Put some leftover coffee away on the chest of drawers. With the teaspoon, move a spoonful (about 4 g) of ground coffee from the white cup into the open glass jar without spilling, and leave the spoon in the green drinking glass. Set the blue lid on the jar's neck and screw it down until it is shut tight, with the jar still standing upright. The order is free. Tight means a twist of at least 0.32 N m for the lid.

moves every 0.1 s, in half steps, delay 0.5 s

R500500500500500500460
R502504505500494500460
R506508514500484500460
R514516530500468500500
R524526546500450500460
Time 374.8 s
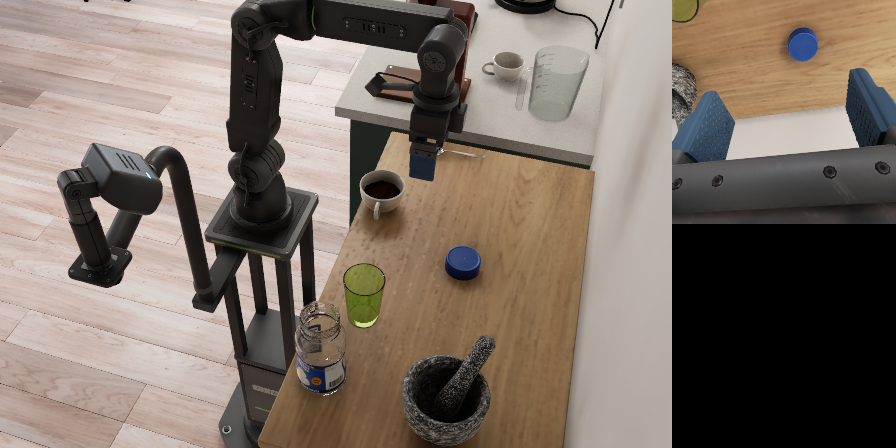C546 R536689468500600500532500595094

R529536558500436500462
R532538561500430500500
R532540564500428500500
R532540564500428500500
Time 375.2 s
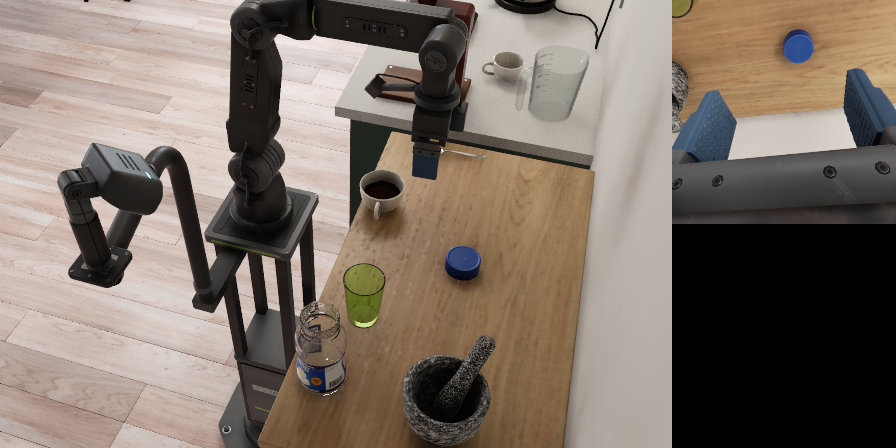C546 R537691470500600500524500597086

R532540564502428501500
R532540564502428501500
R532542564501428498500
R531542563501428498500
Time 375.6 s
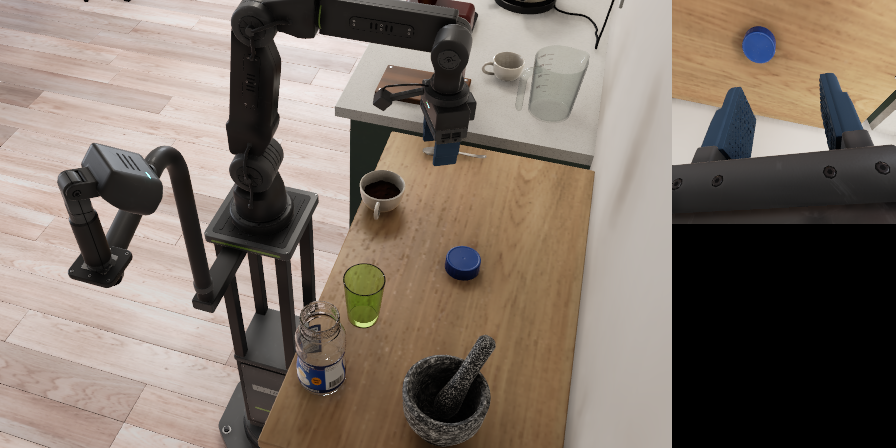C546 R543698482500600500477500597050

R531542563500428500500
R531542563500426500500
R531542563500426500500
R531542563500428500500
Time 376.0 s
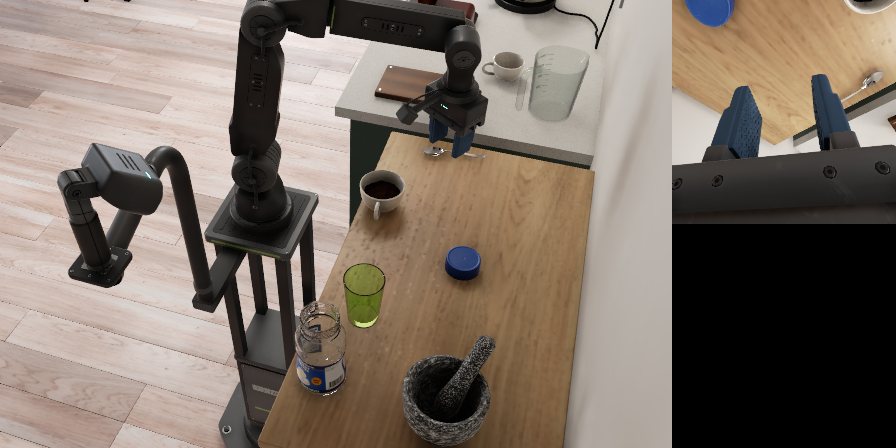C546 R550707496499600500431500572044

R532542561502428501500
R532544561503428499500
R532546561501428498500
R532546561500428500500
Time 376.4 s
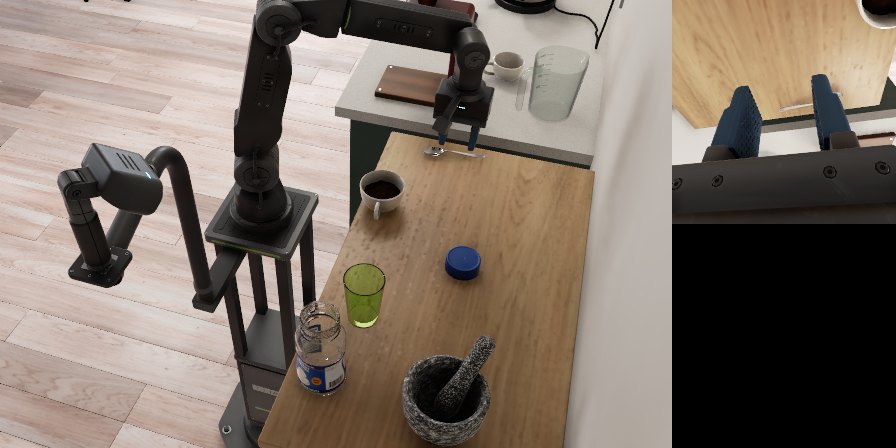C546 R556716510500600499403500526044

R530546560500428500500
R529548558501428498500
R529550558501426498500
R529552558500426500500
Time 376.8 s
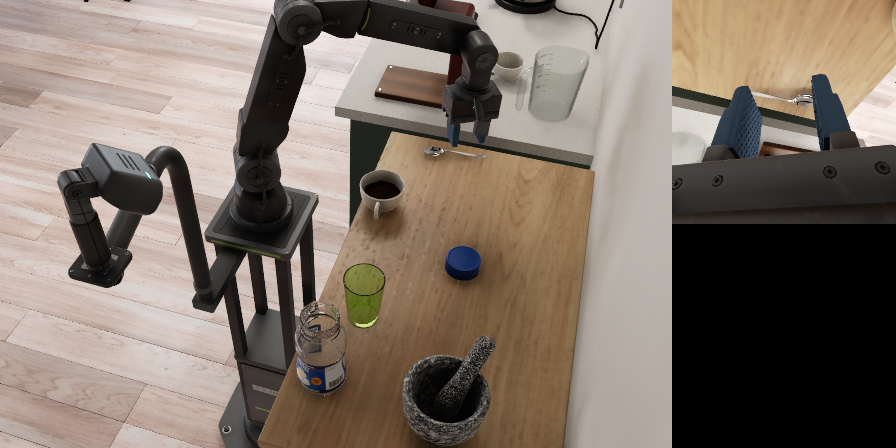C546 R562725523500600500404500473044

R525554551500430500500
R523556543500434500500
R515550532500446500500
R509536518500462500500
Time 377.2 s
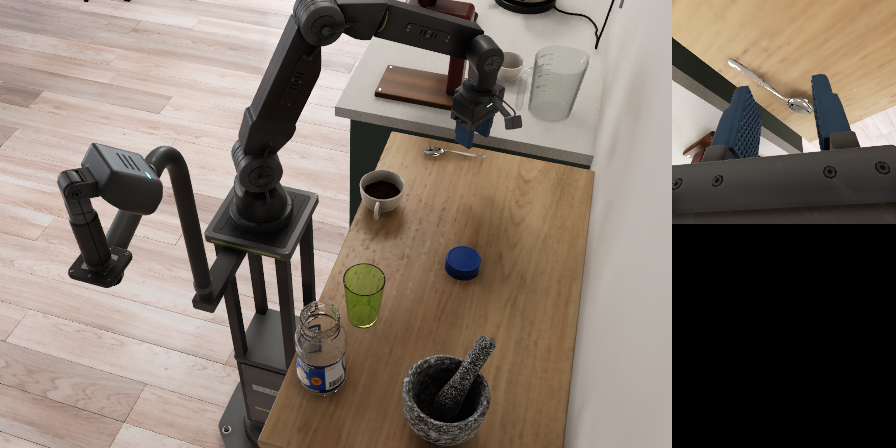C546 R569735536500600500431500428044

R504520506502478501500
hold
hold
hold
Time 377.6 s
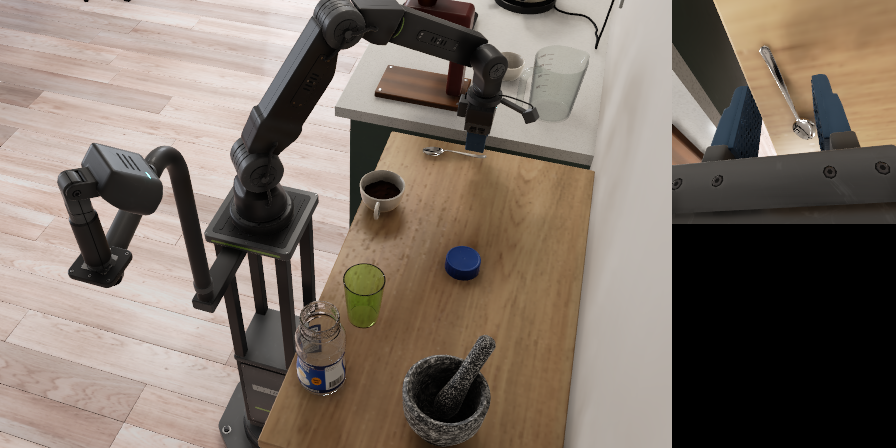C546 R574747546500600499474499403044

R500500500
R500502500500500500478
R498514499500498500500
R497524496500496500500
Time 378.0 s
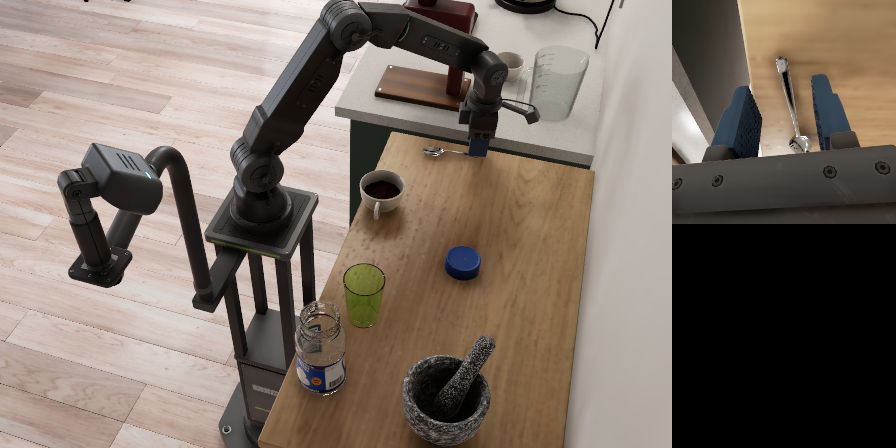C546 R575751548500600500488500401044

R499528497
R500526500501498498461
R500518500
R500510500
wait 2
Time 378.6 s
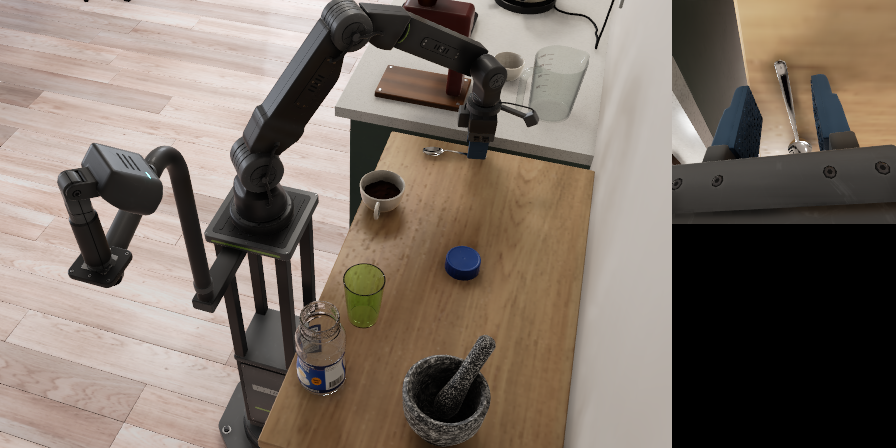C546 R574753547499600500489500401039

R497496492494508504500
R495488479489516508500
R485472459480528512500
R474458437469540516500
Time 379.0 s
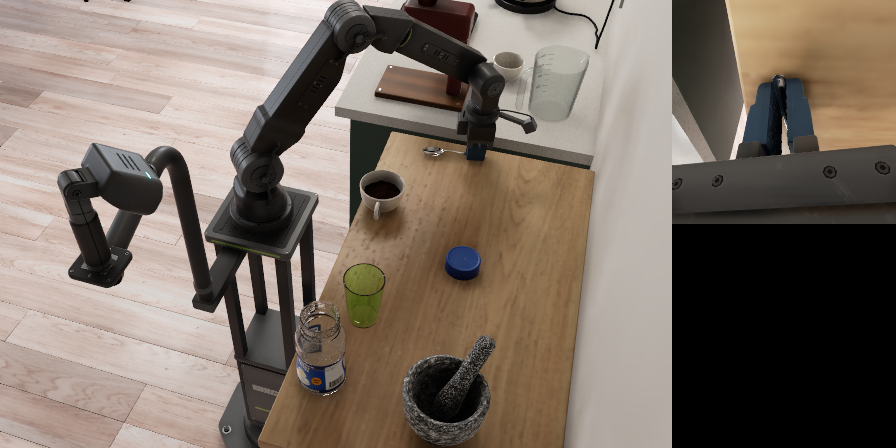C546 R574757547500600501490501401009

R464450421461546514500
R456450415459548510500
R452450414456546507500
R448448417455544504500
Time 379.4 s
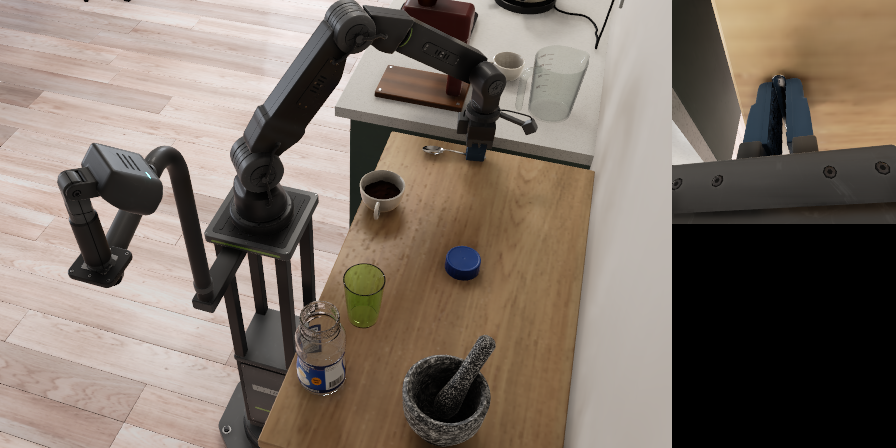C546 R574756545498600497485496401008

R445444420454542499500
R440440424452540493500
R438438432449540490500
R435436438446538486500
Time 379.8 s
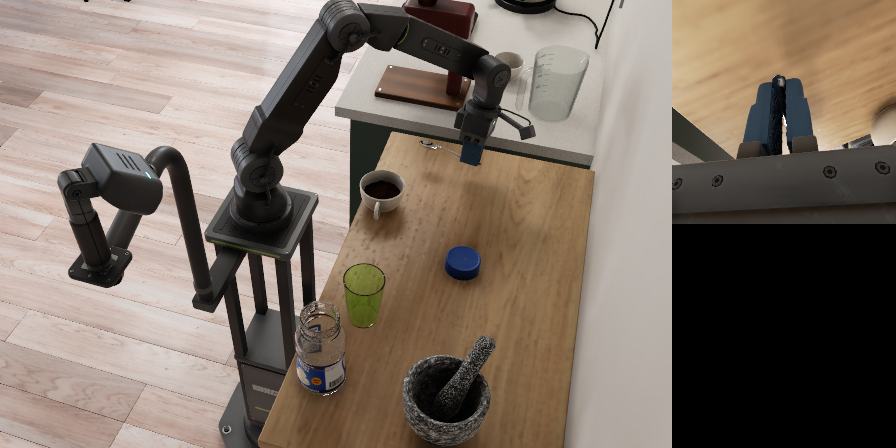C546 R567746530484595475456470415008

R434436446445536481500
R432438454442534477500
R431442464442530473500
R431446473444526469500
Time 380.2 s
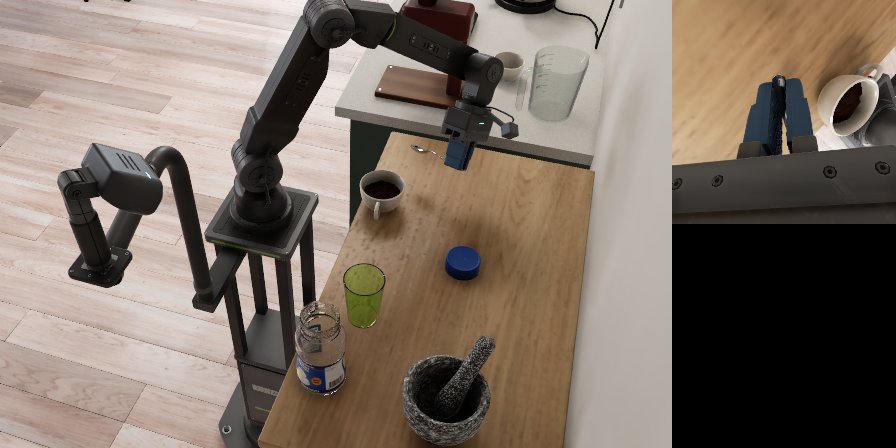C546 R556735513474583451433448447008

R430456480443522466500
R429468488444520464500
R434484497448516462500
R440496503453512465500
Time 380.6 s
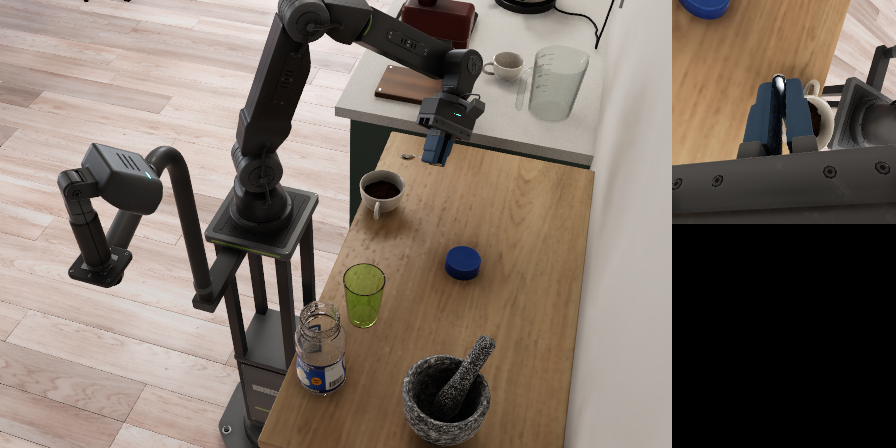C546 R542721501468564430416446489008

R459506506465508473500
R476510508478504482500
R490508506491502491500
R496502503
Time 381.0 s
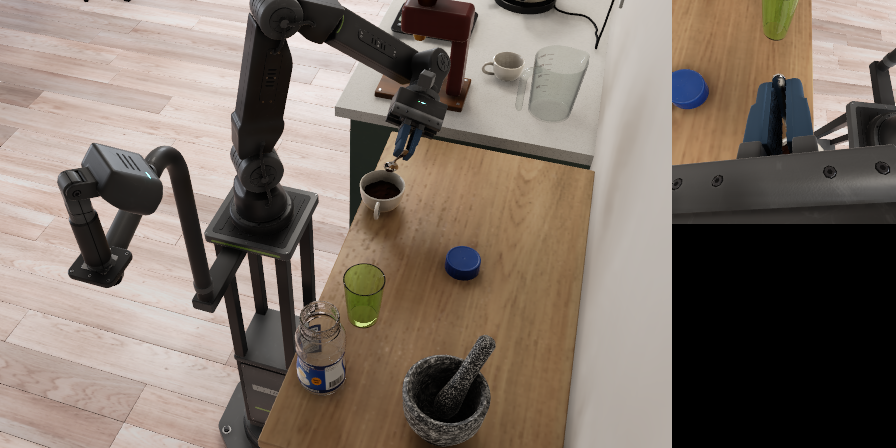C546 R527712496468539414407471521008

hold
R500500500500500500500
hold
R501506503497500501500
